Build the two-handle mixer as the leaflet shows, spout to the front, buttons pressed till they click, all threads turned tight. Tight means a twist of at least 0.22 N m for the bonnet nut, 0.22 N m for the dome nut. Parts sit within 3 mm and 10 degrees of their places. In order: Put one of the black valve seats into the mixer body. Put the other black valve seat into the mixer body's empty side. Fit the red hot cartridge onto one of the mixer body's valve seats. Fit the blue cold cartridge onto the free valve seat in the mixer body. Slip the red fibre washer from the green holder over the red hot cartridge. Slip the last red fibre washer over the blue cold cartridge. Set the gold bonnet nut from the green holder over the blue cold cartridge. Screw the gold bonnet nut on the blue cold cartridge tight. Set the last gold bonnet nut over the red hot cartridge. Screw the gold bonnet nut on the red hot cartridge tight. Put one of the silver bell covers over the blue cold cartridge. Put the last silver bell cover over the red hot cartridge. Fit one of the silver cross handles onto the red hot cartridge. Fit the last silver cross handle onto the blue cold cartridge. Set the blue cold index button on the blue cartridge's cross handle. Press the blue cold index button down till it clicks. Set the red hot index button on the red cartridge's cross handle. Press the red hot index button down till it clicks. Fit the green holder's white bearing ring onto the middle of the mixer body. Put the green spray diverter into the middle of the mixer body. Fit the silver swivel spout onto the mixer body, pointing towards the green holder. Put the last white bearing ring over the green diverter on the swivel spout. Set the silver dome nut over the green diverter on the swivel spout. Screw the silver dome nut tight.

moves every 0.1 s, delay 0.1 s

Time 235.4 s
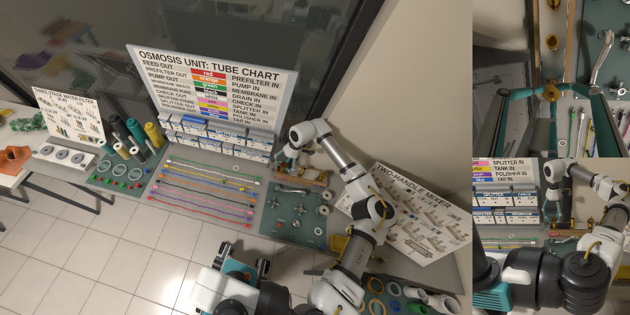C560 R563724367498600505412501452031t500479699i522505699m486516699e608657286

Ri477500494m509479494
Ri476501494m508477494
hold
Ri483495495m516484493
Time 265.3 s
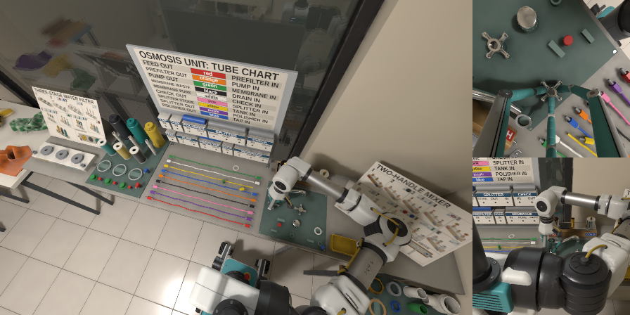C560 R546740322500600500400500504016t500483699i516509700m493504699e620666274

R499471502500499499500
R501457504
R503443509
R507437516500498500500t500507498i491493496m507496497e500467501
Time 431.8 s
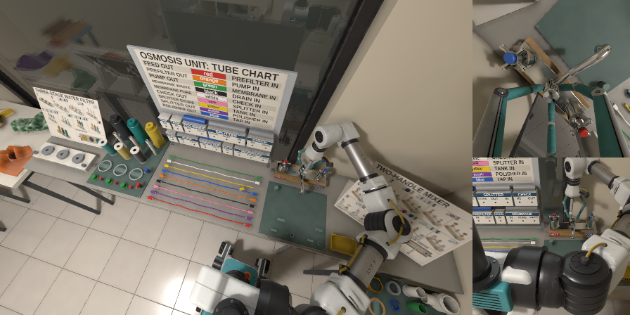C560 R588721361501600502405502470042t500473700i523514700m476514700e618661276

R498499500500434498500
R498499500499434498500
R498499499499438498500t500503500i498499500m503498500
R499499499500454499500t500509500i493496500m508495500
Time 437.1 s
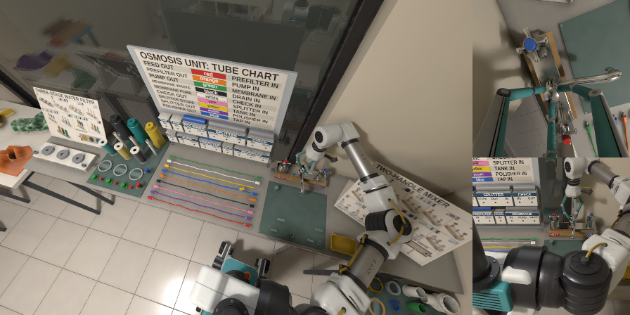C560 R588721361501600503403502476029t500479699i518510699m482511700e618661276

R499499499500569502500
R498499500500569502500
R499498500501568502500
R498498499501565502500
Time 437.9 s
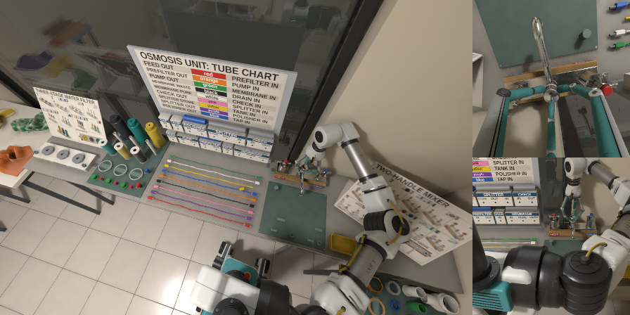C560 R588721361501600502449499586029t500479699i518511699m482511700e618662277

R498499500500496500500t500498500i501500500m499501500
R498499499500486500500t500498500i501501500m498501500
R498499499500468499500t500498500i502501500m498501500
R499499499500452499500t500496500i504502500m495502500
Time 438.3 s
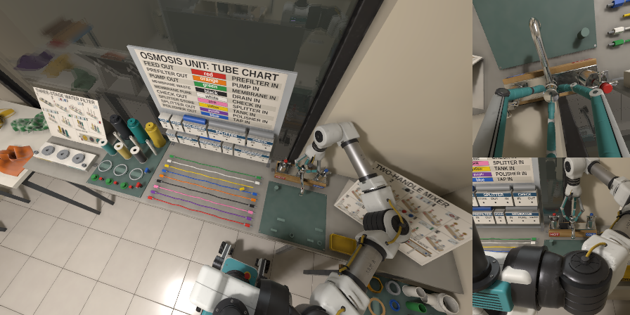C560 R587721361501600502439499579034t500476699i520512699m480512700e618662277

R499499499500441498500i503502500m496502500
R499499499500437498500
R499499499500436498500
R499499499499435498500
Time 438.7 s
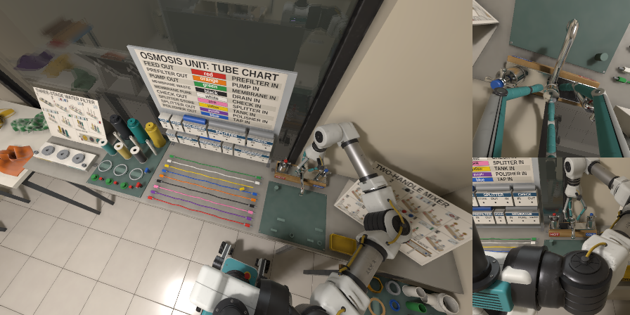C560 R587721361501600503405500532042t500473699i523513700m476514700e618662276

R499499500499435498500
R498498500499434498500
R498498500500434498500
R498499499500434498500
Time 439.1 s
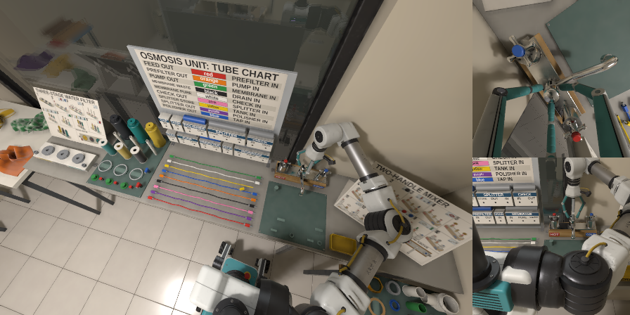C560 R588721361501600502408502461042t500473699i523513700m476514700e618661277

R499499499500435498500
R499499499499438498500t500502500i498499500m504498499
R499498499500454499500t500507500i493496500m508495499
R498498499500473499500t500500501i498499499m502499499
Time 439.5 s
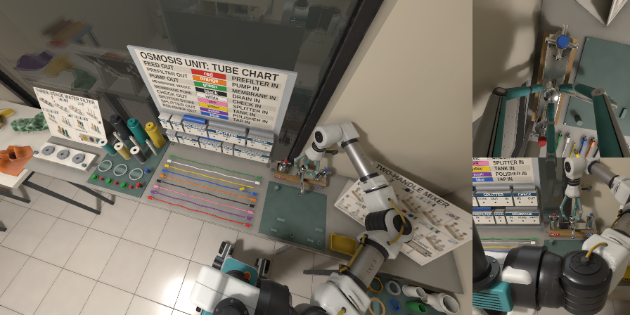C560 R588721361501600503456503410039t500474699i522513699m478513700e618660277

Rt500504499i493496498m507496498
R499499499500501500500t500509497i488493496m513493496
R499499500500522501500t500515495i482490494m518490494
R499499500500543501500t500512497
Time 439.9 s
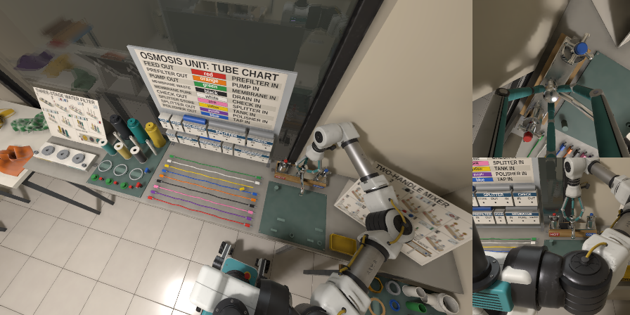C560 R587721361501600503468503405029t500479698i518510699m482510699e618660276

R499499500500559501500
R499498499501566501500m516489494
R499498499501568502500i483491494
R499499499501569502500
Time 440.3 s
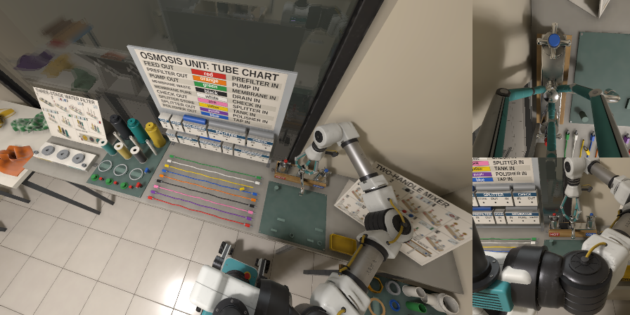C560 R588721361501600503419502442028t500480698i518510698m483510698e618661276

R499499499501569502500
R499498499501569502500
R499498499501569502500e500500501
R499498499500569502500
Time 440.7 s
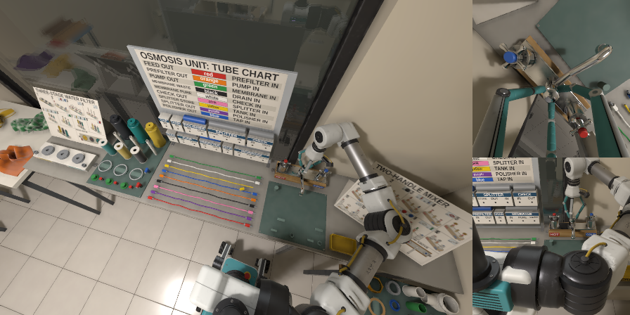C560 R588722361501600503401500515028t500480698i518510698m483510699e618662276

R499498499500568502500i482492494
R498498499500565502500
R498498499501547501500
R498498499501527500500
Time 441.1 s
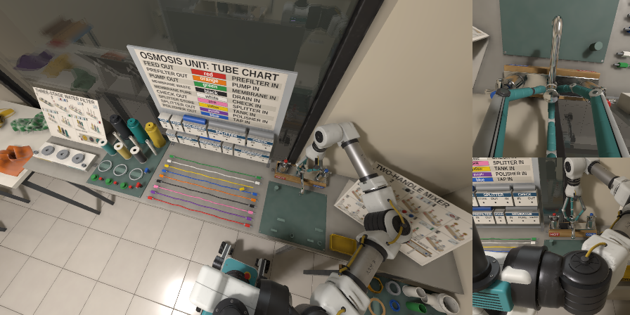C560 R587721361501600502442498582028t500480698i517510698m483510699e618662276

hold
R499498499500503500500
hold
hold
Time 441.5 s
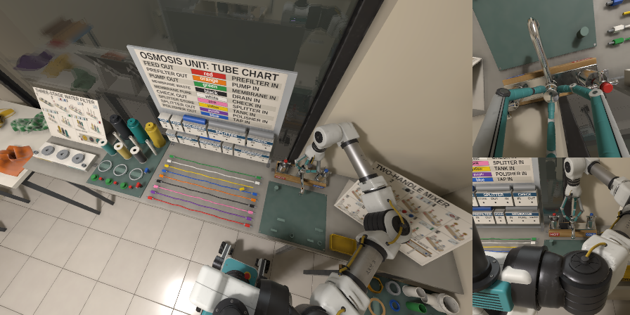C560 R587721361501600503450498587028t500480698i517511698m483510699e618662276

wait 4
R499497499
hold
hold
R499497499500501500500t500505499i491496498m509495498
Rt500499500i499500500m500499500
R498498499500495500500i501500500m499500500
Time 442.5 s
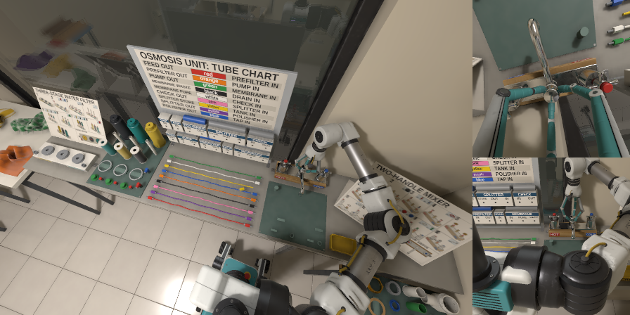C560 R588721361501600502450498587030t500479698i519511699m482511699e618662276

R498498500500486499500t500498500i501500500m499500500
R498499500500468499500t500498500i501501499m499501499
R498499500500453499500t500497500i502501500m498501500
R499499499500442499500
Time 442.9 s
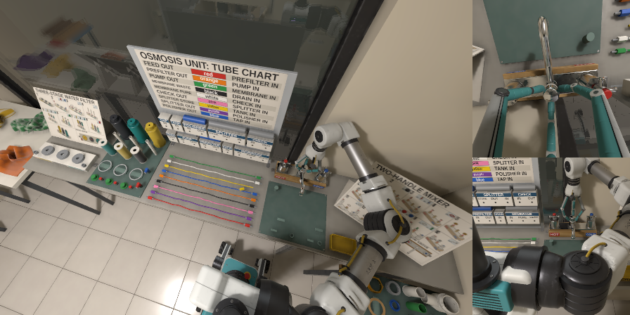C560 R587721361501600502428499570034t500476699i520512699m480512699e618662277

R499499499500437498500m499501500
R499499499500435498500t500499500i502501500m498501500
R498499499500434498500t500498501i502501500
R498499500499434498500i502501500m498501500
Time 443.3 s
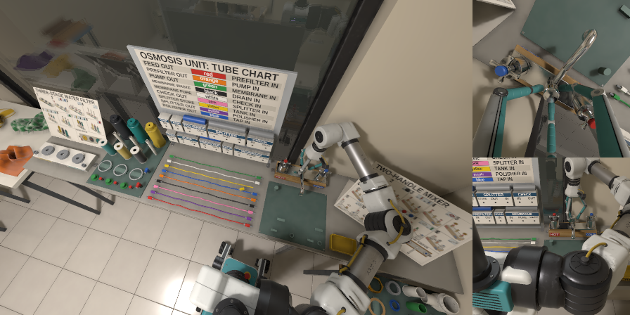C560 R587721361501600503400501496039t500474699i522513699m478513699e618661276

R499499499499435498500
R499499499499435498500
R499499499500435498500
R499498499500434498500i501500500
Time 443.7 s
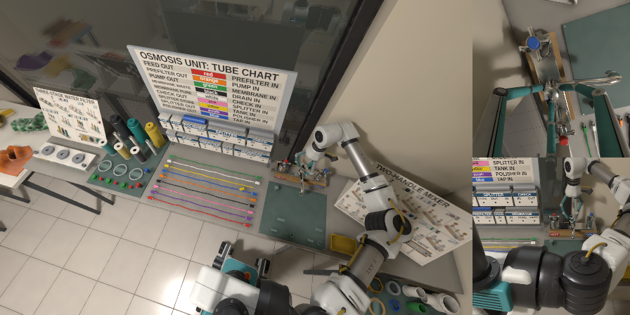C560 R587721361501600502428502431041t500473699i523514699m477513699e618660276

R498498500500438498500t500503500i499499500m502499500
R498498500500454499500t500508500i494496500m507496500
R498499500500473499500t500501500i499499500m502499500
R499499499t500506498i492495498m508496498
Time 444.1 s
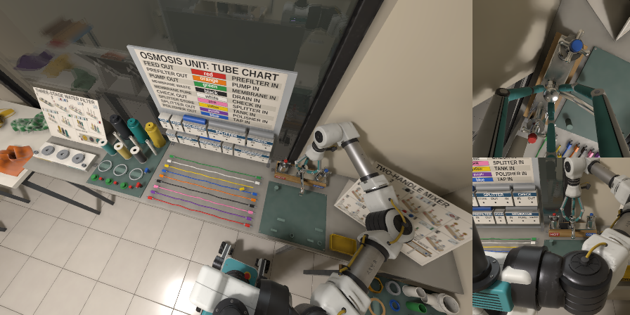C560 R587721361501600503468503405032t500478700i520512699m481511699e618660276

R499499499500501500500t500510497i487492496m512493496
R499498499500522500500t500514496i483490494m517491494
R499498499500543501500t500508498i489494497m511494497
R499498499501559501500
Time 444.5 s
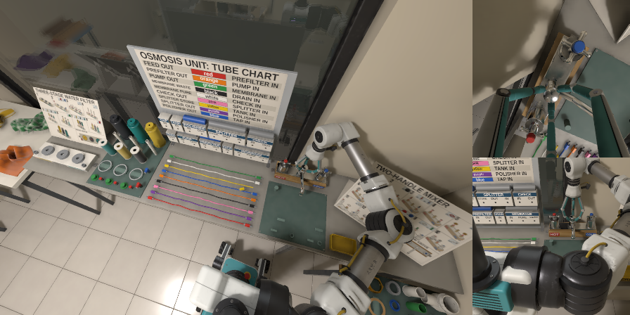C560 R587721361501600502446503416029t500479699i519510699m483511699e618660276

R499498499501566502500m509493497
R499498499501568502500
R498498499501569502500
R498498499500569502500
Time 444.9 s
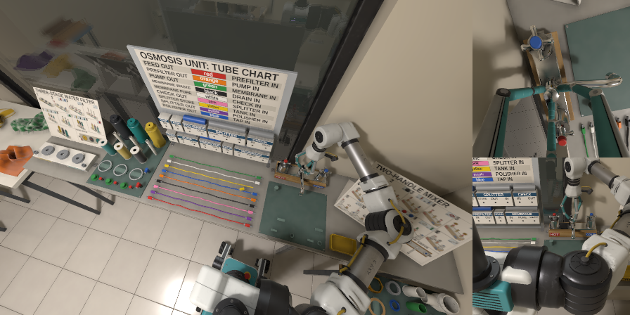C560 R587721361501600503406502467029t500479699i519510699m482511699e618661276

R498498499500569502500
R498498499500568502500i489497497m509492496
R498498499501568502500
R498498499501569501500e500500500
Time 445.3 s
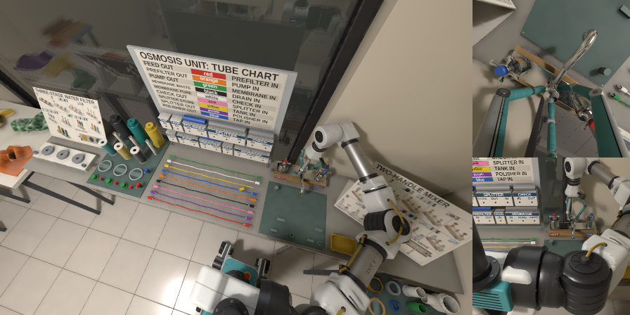C560 R587721361501600503413499550029t500479699i518510699m482510699e618662276

R498498499501565501500
R498498500500548501500
R498498500500527501500t500505499i492497498m508494498
R499498500500512501500t500502499i497499499m503498499
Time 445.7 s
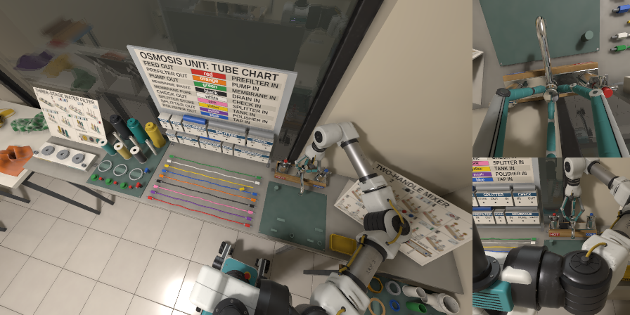C560 R587721361501600502448499585029t500479699i518511699m482510699e618662277

Rt500499500i501500500m499501500
R499499499501495500500t500499500i501501500
R499499499500485499500t500499500i502501500m498501500
R499499499500468499500t500498500i502501500m498501500
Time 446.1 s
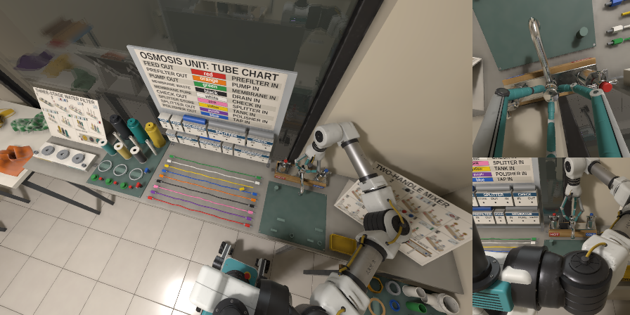C560 R587721361501600503446498584033t500477699i520512699m480511699e618662277

R498499499500453498500t500497500i502501500m498501500
R498499499500442498500t500498500i502501500m498501500
R499499499500437498500t500498500m498501500
R499499500499435498500i502501500m498501500
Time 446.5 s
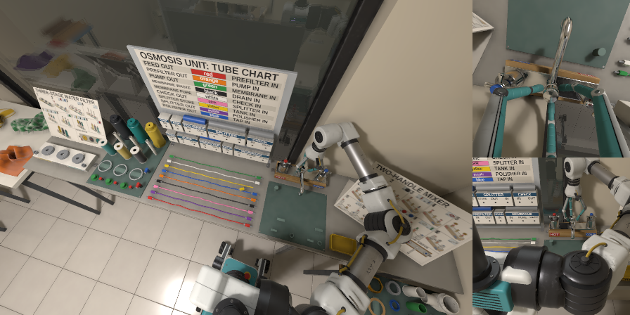C560 R587721361501600503409500541038t500474699i522513699m478513699e618661276

R499499500499434498500
R498499500499434498500t500499501
R498498499500435498500
R499498499500435498500
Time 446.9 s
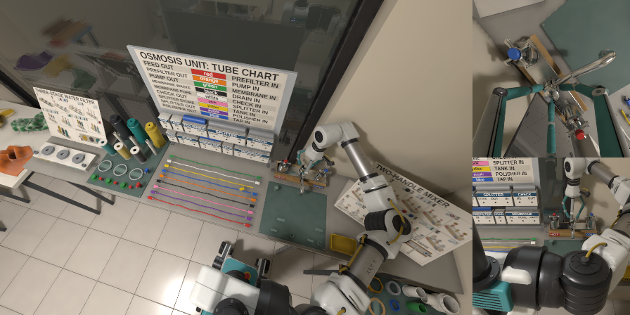C560 R587721361501600503405502470041t500473700i523513699m477513699e618661277

R499499499500435498500
R499499499499434498500
R499499499499437498500t500504500i499499501m502499501
R499498499499454499500t500509500i494497501m507497501
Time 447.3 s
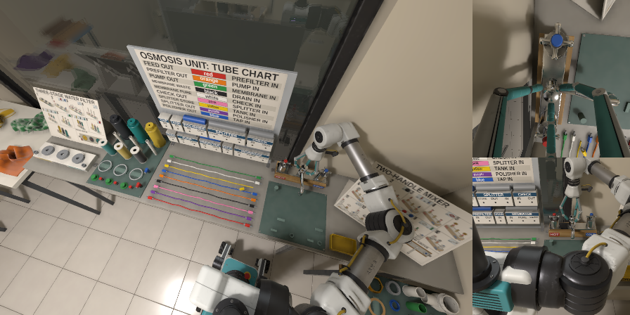C560 R587721361501600503449503414041t500474700i523513699m477513699e618660276

R499498499500473499500t500506499i491495500m509495500
Rt500506500i495497500m505497500
R498499499500501500500t500503499m502498499
R498499500500522500500t500508498i492495497m509496497
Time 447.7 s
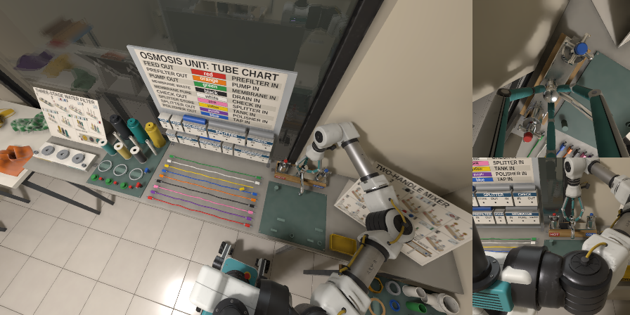C560 R587721361501600503468503405031t500479700i519511700m481511700e618660276

R498499499500544501500t500513495i485491494m516492494
R499499499501559501500t500516495i481490493m519489493
R499498499501566502500m518488493
R499498499501568502500m517488493
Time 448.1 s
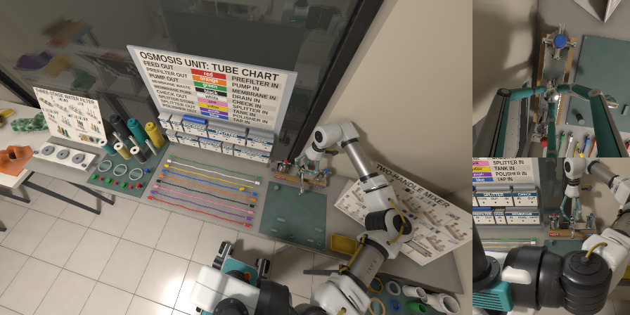C560 R587721361501600503419502442028t500480699i518510699m483511699e618660276

R498498499501569502500
R498498499501569502500m517488493
R498498499501568502500
R498498499501568502500
